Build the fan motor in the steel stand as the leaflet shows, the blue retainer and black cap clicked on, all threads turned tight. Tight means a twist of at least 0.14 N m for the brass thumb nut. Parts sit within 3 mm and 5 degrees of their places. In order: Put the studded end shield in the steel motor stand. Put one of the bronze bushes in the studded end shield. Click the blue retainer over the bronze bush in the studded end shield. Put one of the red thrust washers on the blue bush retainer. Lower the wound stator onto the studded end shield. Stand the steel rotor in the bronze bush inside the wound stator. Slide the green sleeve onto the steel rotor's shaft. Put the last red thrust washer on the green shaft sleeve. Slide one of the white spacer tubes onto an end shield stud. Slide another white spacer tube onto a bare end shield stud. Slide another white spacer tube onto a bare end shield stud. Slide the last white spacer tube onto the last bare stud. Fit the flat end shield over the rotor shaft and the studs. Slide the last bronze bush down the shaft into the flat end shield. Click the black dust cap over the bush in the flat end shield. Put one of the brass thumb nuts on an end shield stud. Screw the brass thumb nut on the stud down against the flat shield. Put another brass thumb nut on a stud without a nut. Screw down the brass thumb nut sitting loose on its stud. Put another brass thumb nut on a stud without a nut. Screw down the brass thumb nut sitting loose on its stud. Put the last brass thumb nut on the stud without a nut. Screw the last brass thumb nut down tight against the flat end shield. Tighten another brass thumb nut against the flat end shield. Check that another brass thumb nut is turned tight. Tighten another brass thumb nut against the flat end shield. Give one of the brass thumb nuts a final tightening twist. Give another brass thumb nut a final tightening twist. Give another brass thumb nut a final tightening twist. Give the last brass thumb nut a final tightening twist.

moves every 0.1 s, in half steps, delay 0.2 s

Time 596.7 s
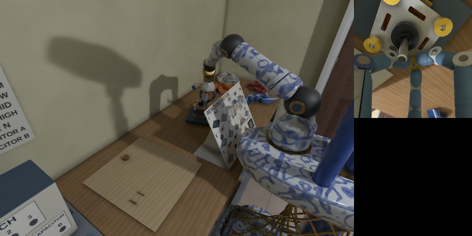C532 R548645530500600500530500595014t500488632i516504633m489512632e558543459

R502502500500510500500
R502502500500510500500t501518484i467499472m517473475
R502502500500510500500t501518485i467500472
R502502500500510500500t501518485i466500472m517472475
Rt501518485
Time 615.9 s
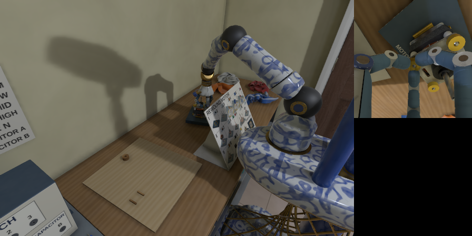C532 R543646515500600500487500599013t500487632i515504632m487509632e556534451

Rt501517486m519474473
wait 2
Rt501509494i480499487m514488488
Rt500500499i499500500m501500500
Rt500499500i501500500m500501500
Rt500498500i501501500m499501500
Rt500497500i502502500m498501500
Rt500497500i502502500m497501500
Rt500494500i503505500m495502500
Ri502505500m496501500
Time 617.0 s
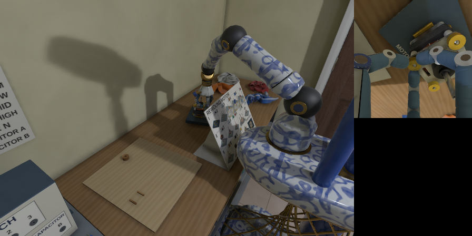C532 R544646515500600500487500599017t500485632i517504633m486510632e556534451

Ri500504500m498500500
Rt500499501
Ri499501500
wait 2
R500500500500460500500
R500502500500418500500
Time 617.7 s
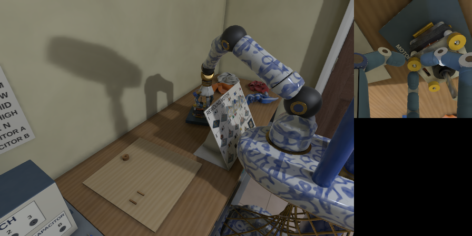C532 R544646515500600500488500599026t500479633i518510633m482511632e556535451

R500500500500406500500
R500500500500412500500
R500500500500448500500
R500498500500482500500
hold
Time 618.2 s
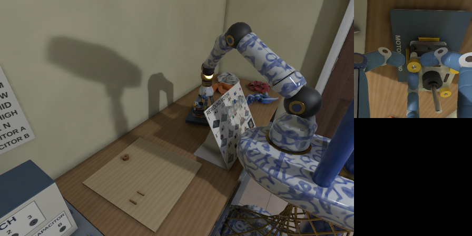C532 R544646515500600500426500568026t500479633i518510633m482511632e561532454

hold
Rt500503500i497499500m502498500
Rt500505500i495498500m504497500
Rt500505500i495498500
R500500500t500504500i495497500m504498500
Rt500504500i500500499m500501500
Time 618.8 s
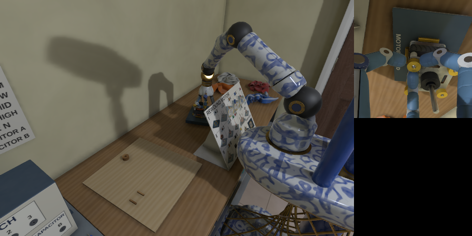C532 R544646515500600500424500565021t500481633i516509633m484509633e562532454

Rt500504500m500501500
Rt500503498i494497497m506497497
Rt500509492i483490488m516490488
Rt500516486i476486479m524486478
Rt500518485i474486475m525485475
Rm525486476
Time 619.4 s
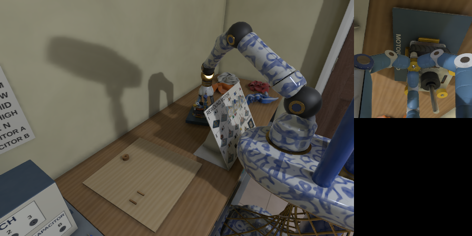C532 R544646515500600500424500565014t500487632i513507632m486508632e562532454

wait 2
R500500500500516500500
R500500500500532500500e485506492
R500500500500534500500
R500500498500530500500
R500500498500522500500
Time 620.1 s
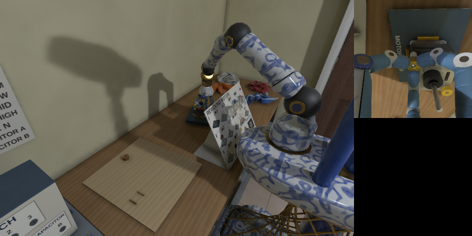C532 R544646515500600500432500574014t500487632i515506632m487509632e560533453

R500500498500514500500i471489475m523483476
R500500498500510500500
R500500498500510498500
R500500498500510498500
R500500498500510500500i470491475
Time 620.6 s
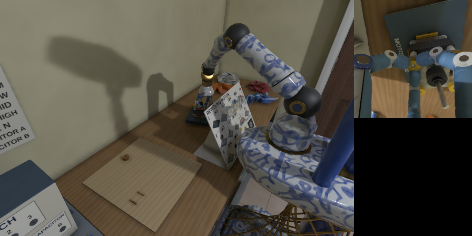C532 R544646515499600500447500585014t500487632i516505633m488510632e559533453

R500500498500510500500
R500500498500508500500i470492474m522481475
R500500498500508500500
R500500500500510500500
R500500500500510498500i469493474m521479475
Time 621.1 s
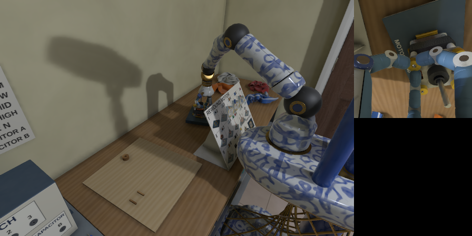C532 R544646515500600500454500589014t500487632i516504633m488511632e558533452

R500500500500510498500
R500500500500510500500
R500500500500510500500
R500500500500510500500i468495474m520477475
R500500500502510500500
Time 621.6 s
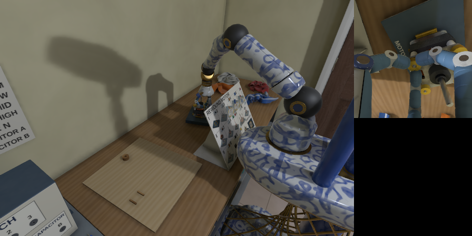C532 R544646515500600500462500592014t500487632i516504633m489512632e558534452

R500500500502510500500
R500500500500510500500
R500500500500510500500t501518485i467496474m520476474
R500500500500510500500
R500500500500510500500
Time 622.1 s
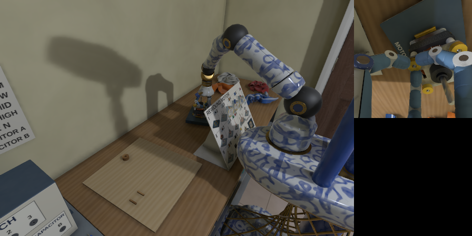C532 R544646515500600500469500595014t500487632i516504633m489512632e557534452

R500502500500510500500t501518485i467498474m519474473
R502502500500510498500
R502502500500510498500
R502502500500510500500
R502502500500510500500t501517485i467500473m519473472
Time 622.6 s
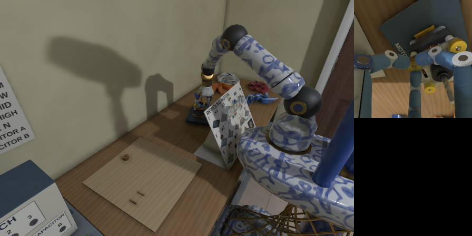C532 R543646515500600500476500597014t500487632i515503633m488512633e557534451

R502502500500510500500
R502502500500510500500
R502502500500510500500t501517486m520475474
R502502500500510500500
Rt501517486i466501473
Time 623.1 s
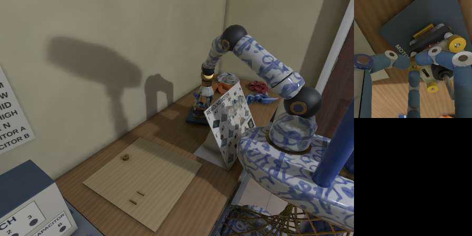C532 R543646515500600500483500599013t500487632i515503633m487510633e556534451

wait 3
Rt501517486m519474473
Rt501517486
Rt501517486
Rt501517486
Rt501513490i471500479m518479479
Rt500505497i490498495m507493495
Rt500499500i501500500m500500501
Rt500498500i501501500m499501500
R502502500t500498500i502502500m498501500
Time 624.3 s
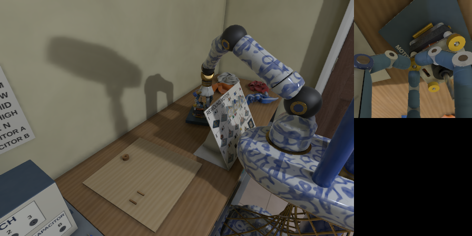C532 R543646515500600500487500599013t500487632i515503633m487509633e556534451

Rt500497500m497501500
Rt500494500i504504500m495502500
Ri503506500m496501500
Ri501505500m498500500
Rt500498501i499503500m499499500
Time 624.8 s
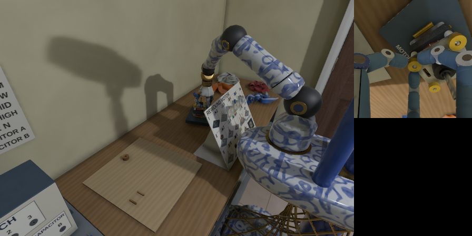C532 R544646515500600500488500599023t500482632i519506633m483512633e556534451

hold
hold
R500476500t500499500i500501500m499500500
R500450500
R499426496
R496408493
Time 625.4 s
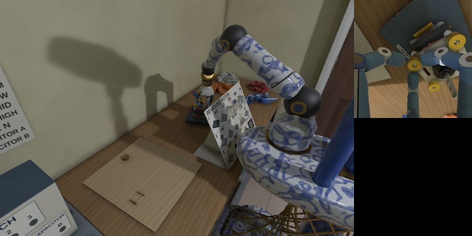C532 R543644515500600500488500599027t500479633i519510633m481511633e556533450

R489400485
R483400477e506458456
R479412474
R479428474
R484444482
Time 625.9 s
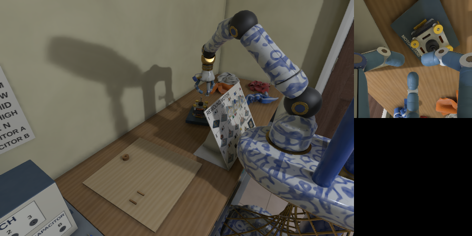C532 R541619512499600501487499599028t500478633i519511633m481511633e560521440

R489460487
R494480492
R499494498
hold
hold
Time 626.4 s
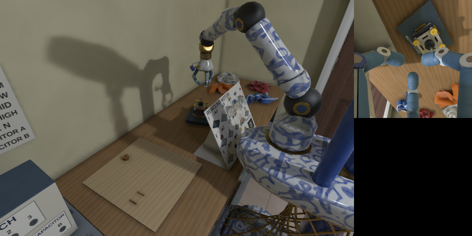C532 R538606507500600501487499599028t500478633i519511633m481511633e562515434

hold
Rt500493506i506504506m494503506
Rt500478513i522513514m478513514
Rt500458515i537521515m463521515
Rt500454508i543525507m457525507
Rt500464501i532518500m469518500
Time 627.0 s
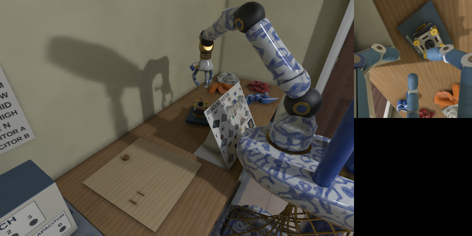C532 R538605507500600500487500599058t500463643i532519644m467519644e562515434

Rt500480497
Rt500492498i506503498
Rm498501499
hold
hold
hold
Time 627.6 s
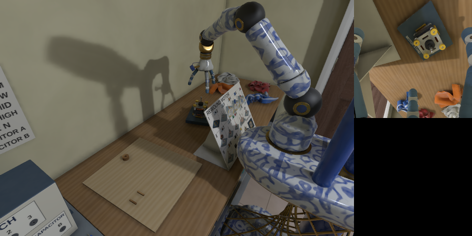C532 R538605507500600500487500599142t500418647i571541647m430540647e562515434

hold
hold
hold
hold
hold
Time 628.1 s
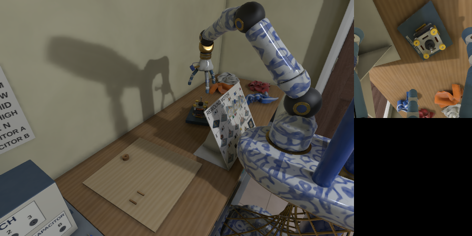C532 R538605507500600500487500599142t500418647i571541647m429541647e562515434

hold
hold
hold
hold
hold
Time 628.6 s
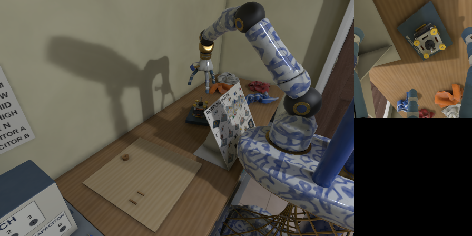C532 R538605507500600500487500599142t500418647i571541647m429541647e562515434

done
